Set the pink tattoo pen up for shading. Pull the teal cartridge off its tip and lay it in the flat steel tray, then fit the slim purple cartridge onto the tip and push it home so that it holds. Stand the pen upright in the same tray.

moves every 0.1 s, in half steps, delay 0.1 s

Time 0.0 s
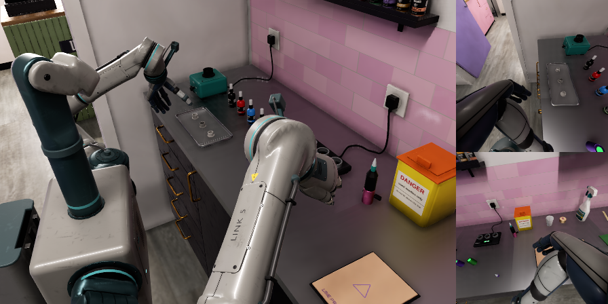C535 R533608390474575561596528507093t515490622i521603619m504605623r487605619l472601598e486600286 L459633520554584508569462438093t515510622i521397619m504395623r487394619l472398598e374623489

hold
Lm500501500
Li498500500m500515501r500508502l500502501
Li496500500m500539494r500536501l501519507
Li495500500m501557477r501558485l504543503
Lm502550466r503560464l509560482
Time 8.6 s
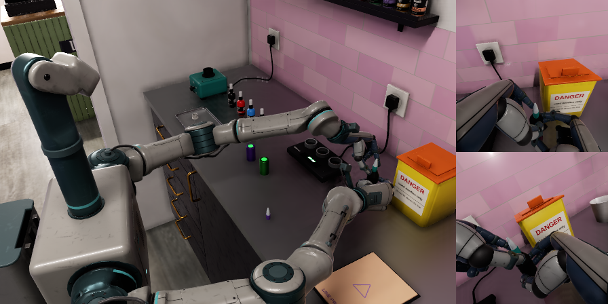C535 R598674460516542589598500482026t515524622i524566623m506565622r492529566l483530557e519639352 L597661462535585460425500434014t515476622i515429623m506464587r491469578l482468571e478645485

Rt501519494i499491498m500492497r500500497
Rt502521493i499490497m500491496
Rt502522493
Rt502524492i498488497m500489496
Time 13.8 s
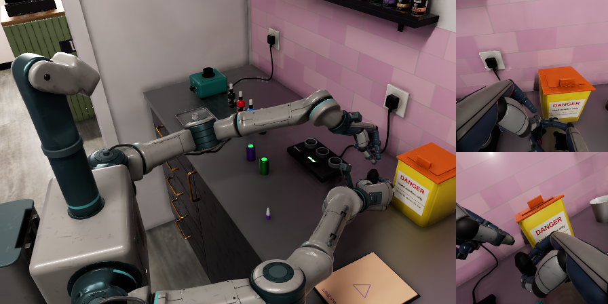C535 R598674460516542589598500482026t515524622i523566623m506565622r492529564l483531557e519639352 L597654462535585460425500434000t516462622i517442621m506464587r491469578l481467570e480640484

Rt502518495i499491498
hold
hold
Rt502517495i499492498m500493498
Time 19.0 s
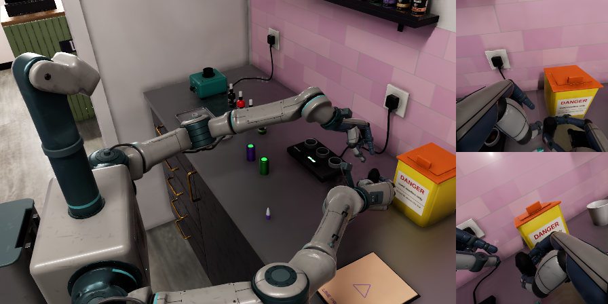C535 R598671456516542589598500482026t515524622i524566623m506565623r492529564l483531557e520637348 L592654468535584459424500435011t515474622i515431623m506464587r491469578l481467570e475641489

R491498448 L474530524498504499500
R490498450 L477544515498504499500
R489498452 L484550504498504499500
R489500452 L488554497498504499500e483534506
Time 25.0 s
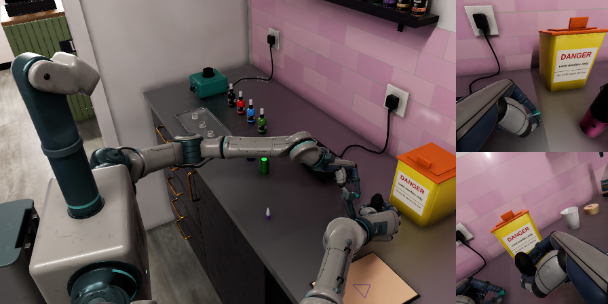C535 R593674435516542589598500482026t516524622i524566623m507565623r492529564l483531557e519637323 L588686464534582454419500441000t516462622i516439622m506467576r492470568l483469561e466658492

L500482500
L500486500
L500492500
hold
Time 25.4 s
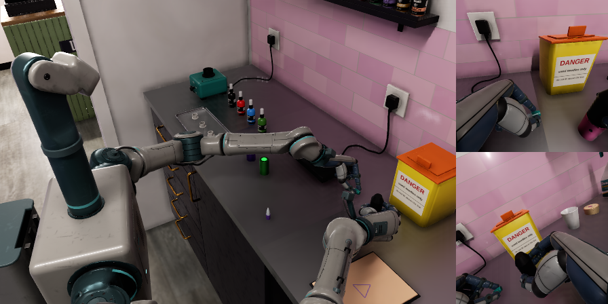C535 R593674435516542589598500482026t516524622i524566623m507565623r492529564l483531557e519637323 L588683464534582454419500441000t516462622i516439622m506467576r492470568l483469561e467656493

hold
hold
L501500498
Le498474511
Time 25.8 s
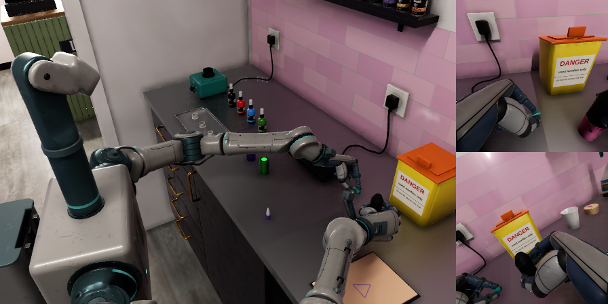C535 R593674435516542589598500482026t516524622i524566623m507565623r492529564l483531557e519637323 L588683464534582454419500441000t516462622i516439622m506467576r492470568l483469561e467656493

Le500454516
L499498502498498499500e498452515
Le500450512
Le502450508
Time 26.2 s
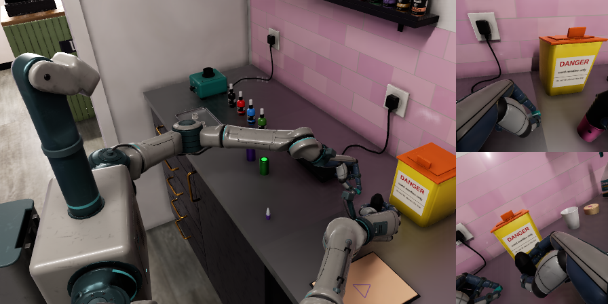C535 R593674435516542589598500482026t516524622i524566623m507565623r492529564l483531557e519637323 L588683464534582454420500440000t516462622i516439622m506467576r492470568l483469561e467649495

Le501450505
Le501452503
Le504454500
Re499508497 Le508452495
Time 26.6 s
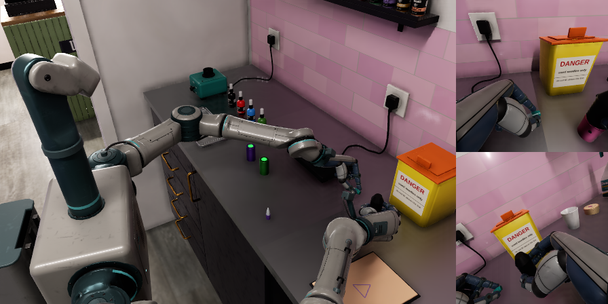C535 R593674435516542589598500482026t516524622i524566623m507565623r492529564l483531557e519637323 L588683464535582454420500440000t516462622i516439622m506467576r492470568l483469561e467638496

Le507450492
Le506450490
L501498498e508452486
Le510452483
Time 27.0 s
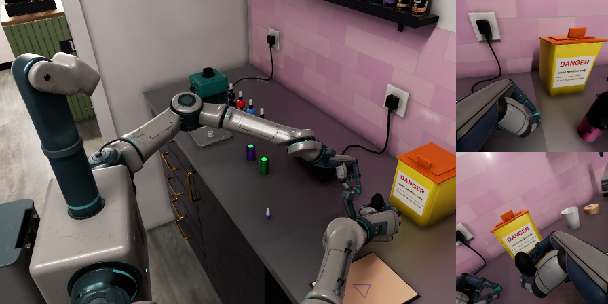C535 R593674435516542589598500482026t516524622i524566623m507565623r492529564l483531557e519638323 L588683464534582454420500440000t516462622i516439622m506467576r492470568l483469561e468627495

Le510450480
Le512454477
Le512454472
Le512452468
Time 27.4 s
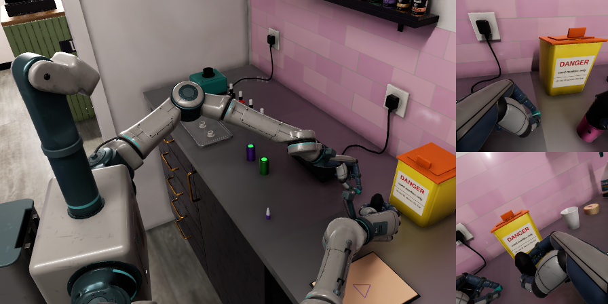C535 R593674435516542589598500482026t516524622i524566623m507565623r492529564l483531557e519638323 L588683464534582454420500440000t516462622i516439622m506467576r492470568l483469561e470617491

L499500497e514454464
Le514458462
L500492500e510466467
L498472503505500503500e498474485
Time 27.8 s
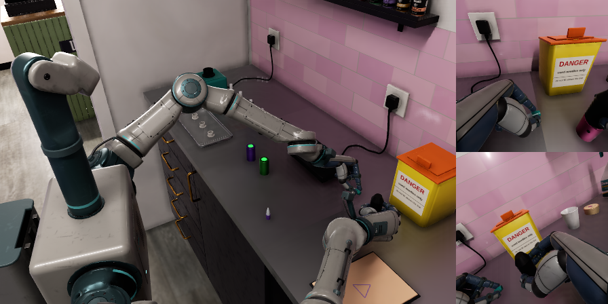C535 R593674435516542589598500482026t516524622i524566623m507565623r492529564l483531557e519638323 L588683464534582454420500440000t516462622i516439622m506467576r492470568l483469561e473607483

L494450506509502505500e486478501
L489432507511502509500
L482420515514500511500
L469424528514500511500
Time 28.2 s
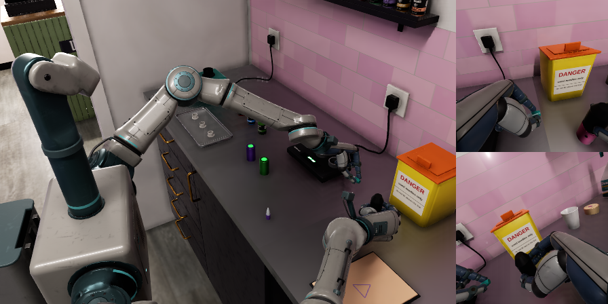C535 R593674435516542589598500482026t516524622i524566623m507565623r492529564l483531557e519638323 L586671466530586460420501441000t516462622i516439622m506467576r492470568l483469561e471601482

L457436542514502511500t501494498i500505499
L448460553518502513500t502493498i501507499m500500499r499500498l501500500
L443482557521502515500t502492497i501508498m501500498r499500497l501500499
L434494563522502518500t501490497i501509498m501500496r500500496l501500498e456476511
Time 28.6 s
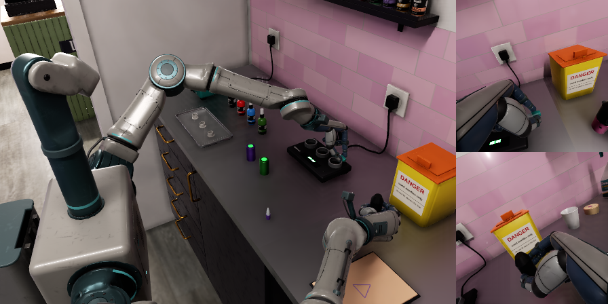C535 R593674435516542589598500482026t516524622i524566623m507565623r492529564l483531557e519638323 L576659476522593472419501441000t517462622i516439622m506467575r492470568l483469561e461594485

L429500569521502515500t501489496i502510498r500500496l501500498e449480516
L427500573518502513500i502511497m500500497r500501496l501500498e447484519
L426502574518502513500t501488495e446488517
L426502574518500513500m500500498e447490515
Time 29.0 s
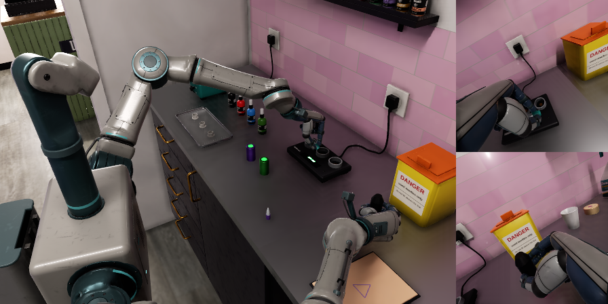C535 R593674435516542589598500482026t516524622i524566623m507565623r492529564l483531557e519638323 L560659492512598486418502443000t517462622i517440622m507467571r492471564l483469558e450590488

L429502572518500513500e450494514
L429500572518502513500e452494511
L427502573519502516500
L427502573520500514500
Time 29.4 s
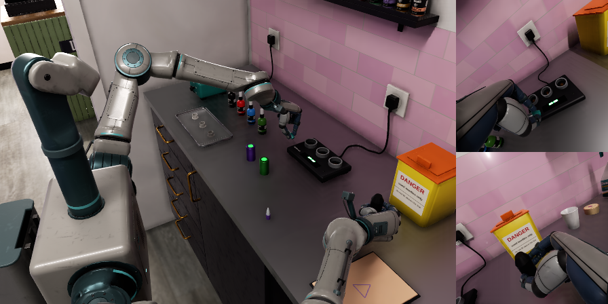C535 R593674435516542589598500482026t516524622i524566623m507565623r492529564l483531557e519638323 L543659509503600499418502443000t517461622i516439622m507467570r492471564l483469557e438588492

L431502569518500513500e458492501
L439502559514500511500e467486492
L450502549513502510500e496454456
L453502549513502510500t501490496e521434426
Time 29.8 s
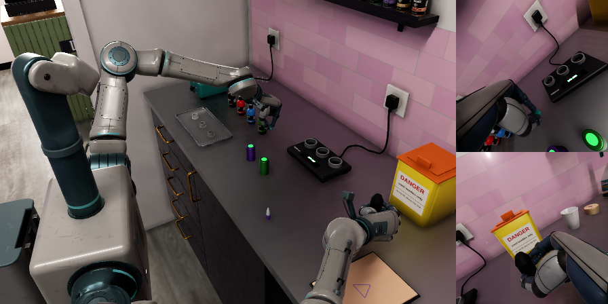C535 R593674435516542589598500482026t516524622i524566623m507565623r492529564l483531557e519638323 L529659524495599511417502444000t517461622i516439622m507467570r492471564l483469557e429586492

L444498560516500512500t501491497i501510498e527442423
L431498569519500511500t501492497i501508498e519460441
L426500574519500511500t501491497i501510498e510474459
L426502574518500513500t501489496i501510497e505486475
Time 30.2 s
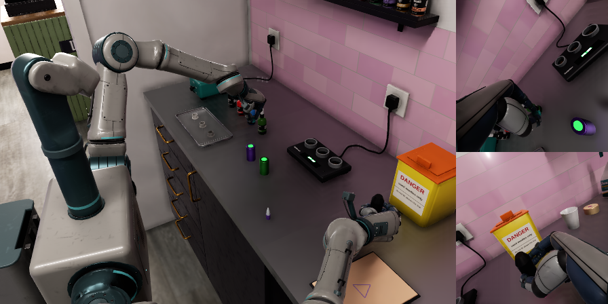C535 R593674434516542589598500482026t516524622i524566623m507565623r492529564l483531557e519638323 L515659538487596524416502445000t517462622i516440622m507467570r492471564l483469557e433575477

R500500500 L427502575518500513500e504494486
L428500574518500513500e500498496
L427502573518500513500
Rt501518495i499492498m499492497 L426502574518500513500e503502502
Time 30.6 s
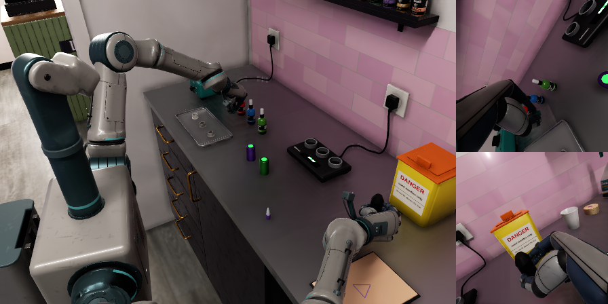C535 R593674434516542589598500482026t516524622i524566623m507565623r492529564l483531557e519638323 L499659555478591536416501446000t517462622i516440622m507467570r492471564l483469557e433573474

L426504574521502512500
L429504572521502512500
L433506565523500516500
Rt501519494i499491498m500491497 L440514558525500517500
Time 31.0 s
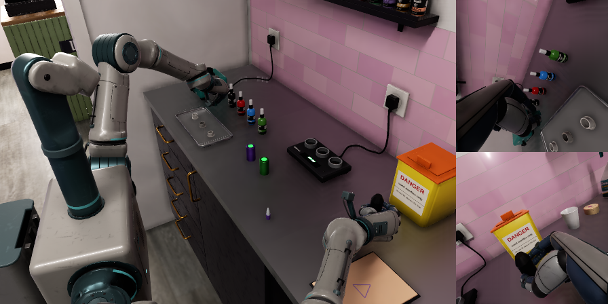C535 R593674435516542589598500482026t515524622i524566623m506565623r492529564l483531557e519638323 L482659572470582549416501446000t517462622i516440622m507467570r492471564l483469557e434574475

L448528553520500514500e657552470
L453544551514500511500e626578503
L453560549515500509500e618602512
L461568538515502509500e612622508
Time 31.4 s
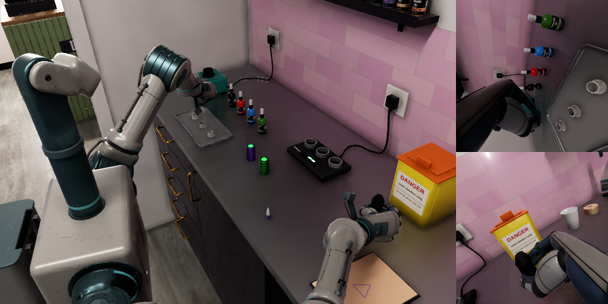C535 R593674434516542589598500482026t516524622i524566623m506565623r492529564l483531557e519638323 L470667584463571559415500447000t517462622i516440622m507467570r492471564l483469557e463584471

L478560522514502508500e584614503
L492544509510500506500e552584498
L496524502t500491497i501509498e527548497
Lt500494498i501505499e510518499
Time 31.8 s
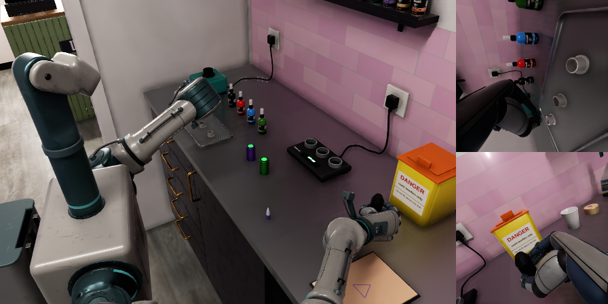C535 R593674435516542589598500482026t516524622i524566623m506565623r492529564l483531557e519638323 L466678588460564565415500448000t517462622i516440622m507467570r492471564l483469557e481606472

L498502499t499496498i500504499m500500503r499499501l501500502
Lt500495498m500500504r499499502l501500504
Lm500500505r499499502
Li500503499r500500502l501499503
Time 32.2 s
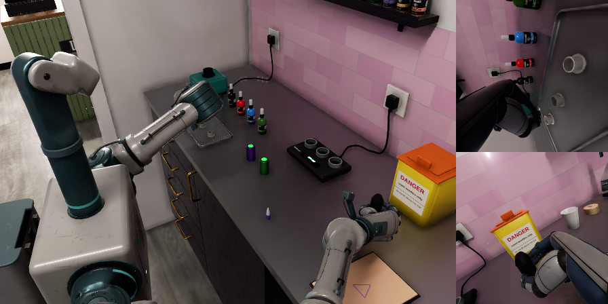C535 R593674435516542589598500482026t516524622i524566623m506565623r492529564l483531557e519638323 L466679588460564565415500448000t516463622i516439622m507467573r492471566l483470559e482608472

L498510503502500501500
L496528507503500502500e517546503
L497540510503500502500e520564505
L498540508503500502500e516556500
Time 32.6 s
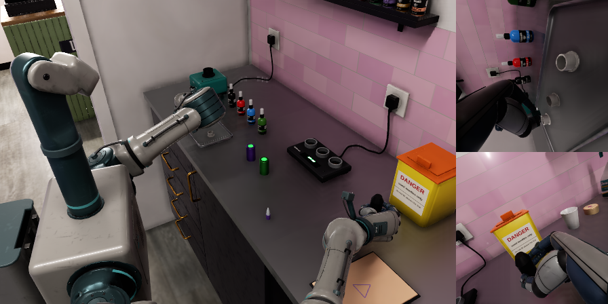C535 R593674434516542589598500482026t515524622i524566623m506565623r492529564l483531557e519638323 L465683589459563566415500448000t516462622i516438622m507467576r492471568l483469561e484613472

L497530505503500502500e512546500
L499518502e509534496
L500512500e505524499
Le503512499
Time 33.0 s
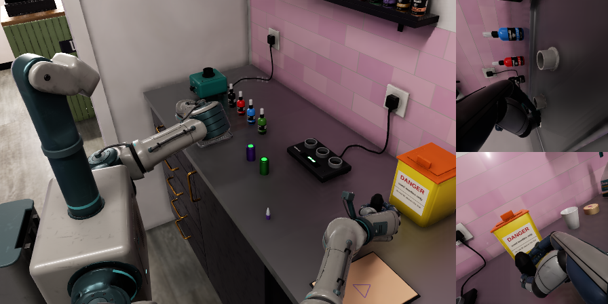C535 R593674435516542589598500482026t515524622i524566623m506565623r492529564l483531557e519638323 L465689590459561567415500448000t516462622i516438622m507467576r492471568l483469561e486623473

Li501505499m499500501l501500502
hold
Li501506499
Lt502493498i501508499m500500499r499500498l501500500
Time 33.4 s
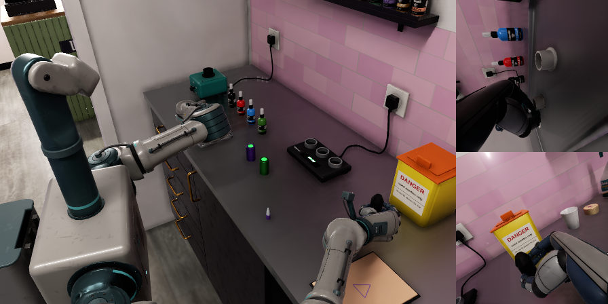C535 R593674434516542589598500482026t515524622i524566623m506565623r492529564l483531557e519638323 L465689590459561567415500448000t516462622i516438622m506467576r492471569l483469561e487624472

L500504500t502492497i501509498m500500497r500500496l501500498
L500506500t502491497i501510498m501501496l500500497
Lt502489496i501511497m501500496r500500496
Li502511497m500500497r499500497l501500498
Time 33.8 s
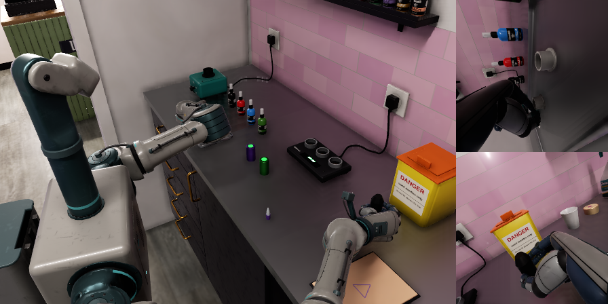C535 R593674434516542589598500482026t515524622i524566623m506565623r492529564l483531557e519638323 L465689590459561568415500448000t515462622i516439622m507468573r492471566l483469559e487625472

Lt503488496i502512497m500500498
Lr500500498
Lm500500499
hold
